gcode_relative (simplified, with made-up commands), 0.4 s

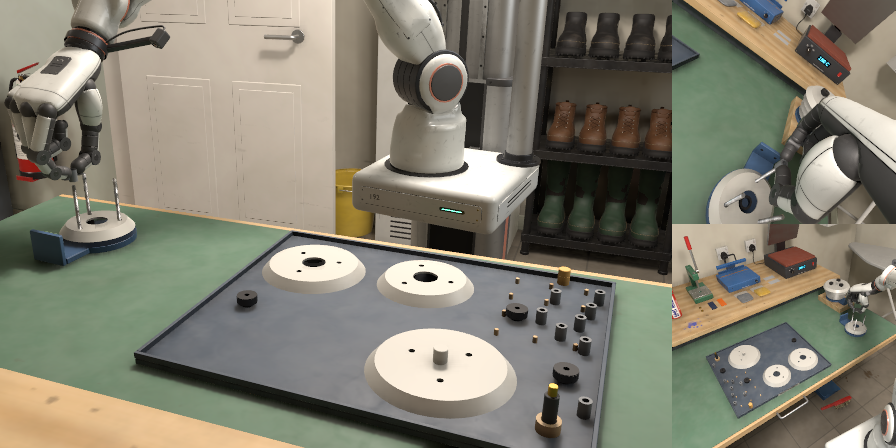R 677 -324 940, 5 1 -100, 100 8 5, 0, tips 24 50 154, 26 79 157, 9 63 92, -14 59 82, -31 58 74. Base. Camera 1359 528 1263, -81 -46 -36, -50 87 0

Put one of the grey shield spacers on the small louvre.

G91 G1 X-0.6 Y0.8 Z-8.4 A0.2 B-0.3 C0.0 S0.3
